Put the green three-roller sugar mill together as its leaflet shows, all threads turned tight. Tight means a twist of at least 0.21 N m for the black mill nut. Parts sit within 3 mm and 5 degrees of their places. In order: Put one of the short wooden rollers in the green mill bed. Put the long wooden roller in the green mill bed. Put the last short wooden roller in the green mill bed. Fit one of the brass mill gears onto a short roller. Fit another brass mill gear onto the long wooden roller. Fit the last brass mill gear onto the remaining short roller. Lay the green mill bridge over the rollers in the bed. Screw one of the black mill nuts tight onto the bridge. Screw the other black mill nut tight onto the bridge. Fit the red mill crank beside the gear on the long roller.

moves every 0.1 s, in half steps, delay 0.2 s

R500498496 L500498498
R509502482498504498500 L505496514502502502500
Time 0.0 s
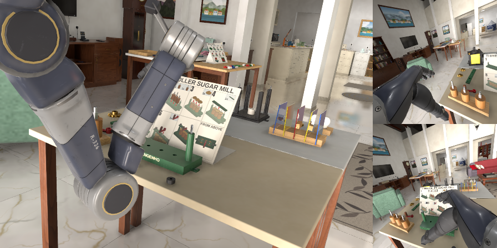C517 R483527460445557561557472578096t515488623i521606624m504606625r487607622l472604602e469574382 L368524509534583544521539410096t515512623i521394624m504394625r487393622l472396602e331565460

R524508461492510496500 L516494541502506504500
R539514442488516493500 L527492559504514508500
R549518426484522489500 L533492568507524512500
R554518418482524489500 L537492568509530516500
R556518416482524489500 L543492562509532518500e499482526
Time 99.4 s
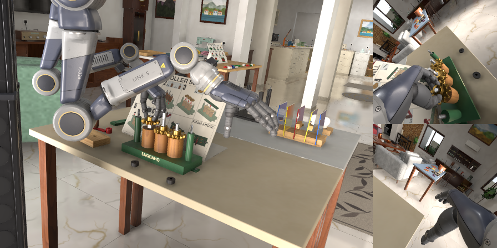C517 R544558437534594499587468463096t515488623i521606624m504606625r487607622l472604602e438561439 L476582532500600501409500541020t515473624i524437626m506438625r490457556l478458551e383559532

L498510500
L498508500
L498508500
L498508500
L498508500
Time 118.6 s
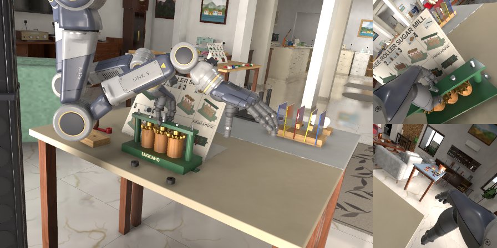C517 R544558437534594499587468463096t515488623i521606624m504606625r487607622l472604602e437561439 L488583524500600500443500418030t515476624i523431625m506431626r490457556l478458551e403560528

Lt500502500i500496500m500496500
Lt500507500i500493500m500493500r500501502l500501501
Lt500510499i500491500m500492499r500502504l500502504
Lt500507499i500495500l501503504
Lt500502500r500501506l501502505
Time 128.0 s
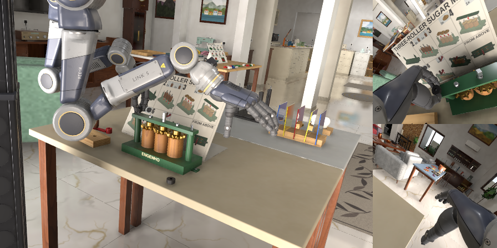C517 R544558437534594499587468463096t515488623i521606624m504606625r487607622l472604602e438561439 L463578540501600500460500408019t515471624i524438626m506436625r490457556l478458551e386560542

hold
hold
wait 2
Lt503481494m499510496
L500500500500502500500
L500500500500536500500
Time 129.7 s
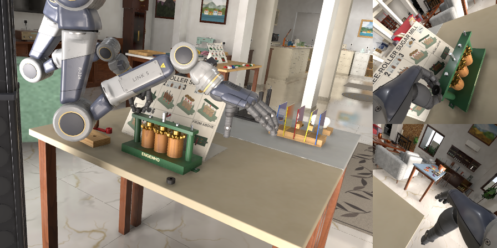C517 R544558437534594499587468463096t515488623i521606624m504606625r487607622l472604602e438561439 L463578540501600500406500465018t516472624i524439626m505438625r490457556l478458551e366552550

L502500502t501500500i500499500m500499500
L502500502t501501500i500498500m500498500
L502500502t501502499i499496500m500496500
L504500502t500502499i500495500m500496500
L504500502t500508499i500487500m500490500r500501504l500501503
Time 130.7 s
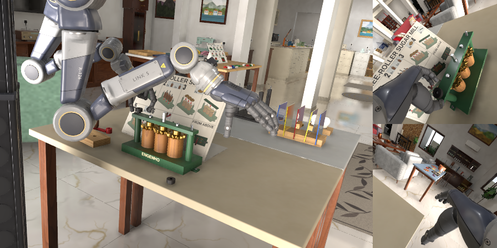C517 R544558437534594499587468463096t515488623i521606624m504606625r487607622l472604602e438561439 L465578541500600500406500465047t516486624i524423626m506424625r490459559l478460554e368553549

L504498504
L507498518500496500500r500500502
L510500537500490500500t500497500r500500502l501500502
L524500533500488500500
L541498518500488500500t501493500
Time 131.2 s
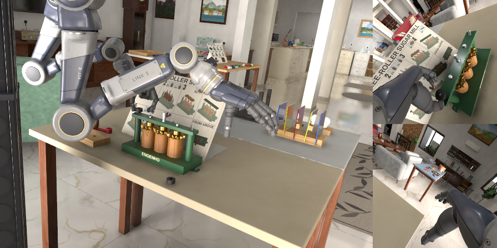C517 R544558437534594499587468463096t515488623i521606624m504606625r487607622l472604602e438561439 L467578544500600500407500463050t514488624i524422626m506423626r490459564l478460558e369554548

L540498494500488500500r500501501
L527500471500488500500t504496500
L498500460502488498500
L472498463502488498500t502501500
L455500484500488500500
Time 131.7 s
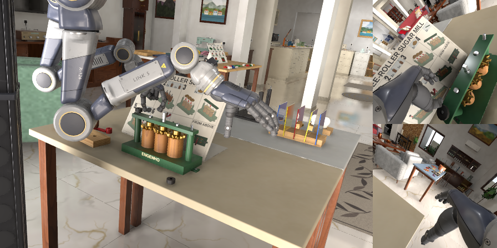C517 R544558438534594499587468463096t515488623i521606624m504606625r487607622l472604602e438561439 L475579545499600500411499454043t514481624i524422626m506423626r490460566l479460559e380558543

L450502508500488502500t498507501
L463502530500488502500t495508501
L486502549500488500500t492506501
L514502549500488500500t491500500
L536500534500488500500t493494499
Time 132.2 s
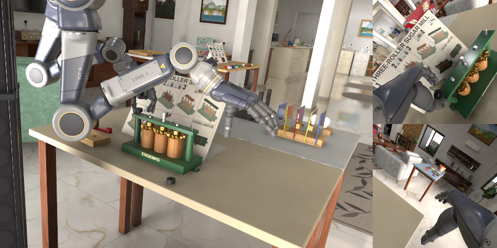C517 R544558437534594499587468463096t515488623i521606624m504606625r487607622l472604602e438561439 L466578544500600500418500443051t520489625i524422626m506423626r490460566l479460559e373556547

L542498506500488498500t498492499
L535498480500488498500t503492500
L510500462500490500500t505496500
L482500455500488500500t507500501
L459502468500488500500t507505501
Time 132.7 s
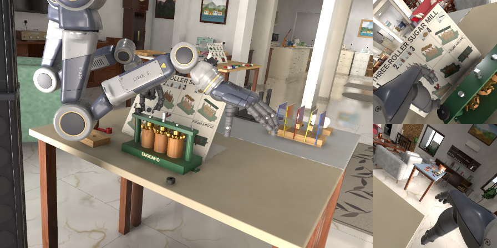C517 R544558438534594499587468463096t515488623i521606624m504606625r487607622l472604602e438561439 L474579547500600500425500434042t509480624i524422626m506423626r490460566l479460559e382559542

L448504492500488500500t503511501
L455502522502488502500t497513501e469488525
L474502543502488502500t493510501
L502502550500488500500t491503500
L526502543500488500500t492497500
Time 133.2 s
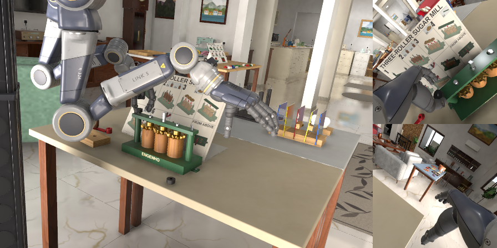C517 R544558437534594499587468463096t515488623i521606624m504606625r487607622l472604602e437561439 L465579544500600501433500426051t521488624i524422626m506423626r490460566l479460559e378557546

L539500518500488500500t497491500
L539498488500488500500t502490500
L520498467500488498500t508491500
L496500452500488498500t511497501
L470502459500488500500t510504501
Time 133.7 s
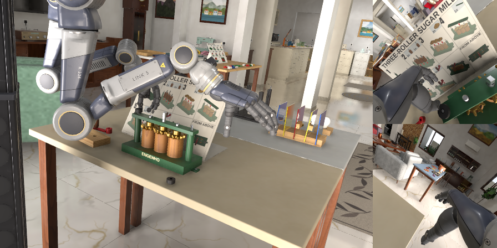C517 R544558438534594499587468463096t515488623i521606624m504606625r487607622l472604602e438561439 L471579550499600500441500419046t505484624i524422626m506423626r490460566l479460559e384559542

L451504478500488502500t505511502
L452504508500488502500t498513501
L466502536500488500500t494511501
L492502550500488500500t492504500
L518500549500488500500t492497500
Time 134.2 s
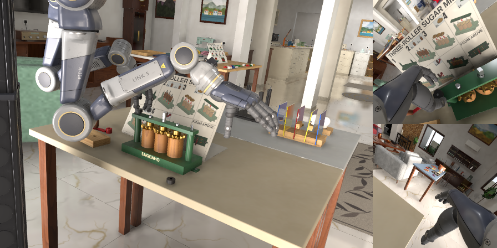C517 R544558437534594499587468463096t515488623i521606624m504606625r487607622l472604602e437561439 L465579543500600500450500413046t523484624i524422626m506423626r490460566l479460559e383559544

L533500528502488500500t496490500
L540500500500488500500t502487500
L529500473500488500500t509489501
L508500452500488498500t512496501
L482502451500488500500t511504502
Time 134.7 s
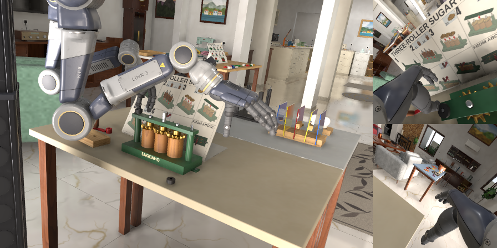C517 R543558438534594499587468463096t515488623i521606624m504606625r487607622l472604602e438561439 L469579551499600500461500408043t505481623i524422626m506423626r490460566l479460559e387560540

L460502466500488500500t506511502
L461502484500492500500t500512502
Lt496510501
Lt495505500
Lt496500500
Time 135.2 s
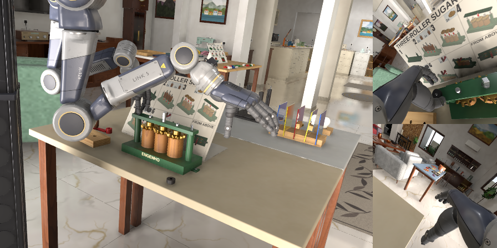C517 R544558437534594499587468463096t515488623i521606624m504606625r487607622l472604602e437561439 L464579542500600500470501405045t520483625i524422626m506423626r490460566l479460559e389560541

Lt497498499
hold
hold
L498500498t499499500
Lt499499500
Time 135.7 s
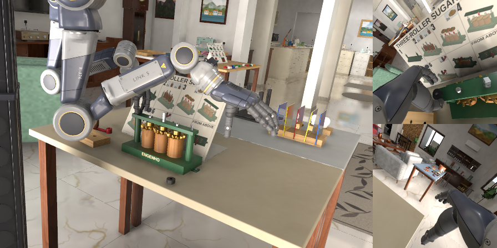C517 R544558437534594499587468463096t515488623i521606624m504606625r487607622l472604602e438561439 L464579543500600500470500405047t516485624i524422626m506423626r490460566l479460559e388560541

hold
hold
L485498517
L478498537
L494498548
L518498545t501494500
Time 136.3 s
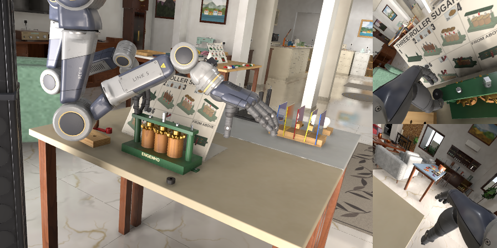C517 R544558437534594499587468463096t515488623i521606624m504606625r487607622l472604602e437561439 L464579543500600500469500405047t515484624i524422626m506423626r490460566l479460559e387560542

L537500524t504490500
L544500496t508490500
L532500467t510495501
L506500448t509501501
L476500457t504504501
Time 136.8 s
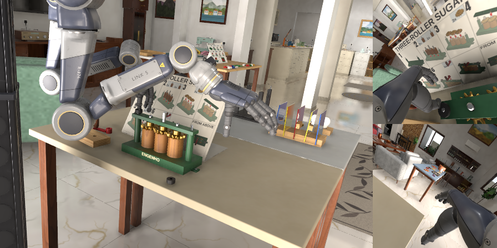C517 R543558438534594499587468463096t515488623i521606624m504606625r487607622l472604602e438561439 L468579551500600500469500405041t510478624i524422626m506423626r490460566l479460559e390560539

L459500478t500505500
L458500508t496505500
L470500533t494503500
L496500548t494499500
L520500547t495494499
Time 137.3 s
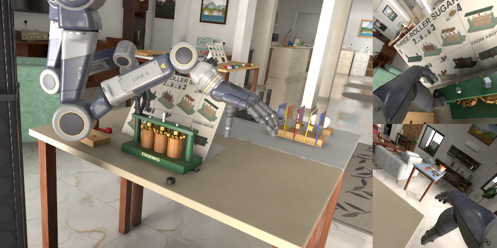C517 R544558437534594499587468463096t515488623i521606624m504606625r487607622l472604602e437561439 L463579544500600500469500405047t520485625i524422626m506423626r490460566l479460559e387560542

L537500526t499489499
L544500498t506489500
L531500469t510493501
L510500450t511501501
L482500451t509508502
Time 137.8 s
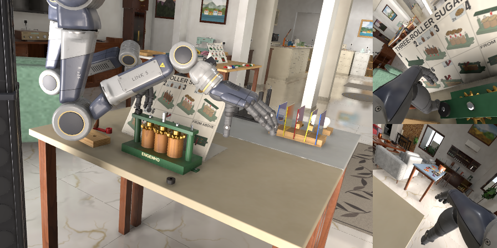C517 R543558438534594499587468463096t515488623i521606624m504606625r487607622l472604602e438561439 L467579551500600500470500405041t507479623i524422626m506423626r490460566l479460559e389560539

L459502472t504513502
L456500506t499511501
L466500532t495508501
L494500548t494502500
L520500547t495497500
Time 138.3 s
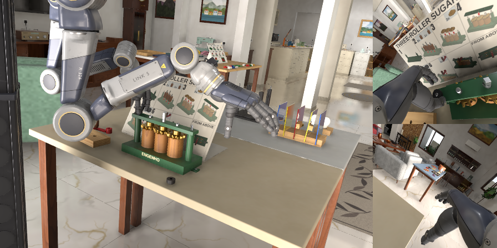C517 R544558437534594499587468463096t515488623i521606624m504606625r487607622l472604602e437561439 L464579543500600500469500405048t522485625i524422626m506423626r490460566l479460559e387560542

L539500528t496489500
L544500506t500480500
L535498484t508475500
L520498467t518472501
L497498468t522472500
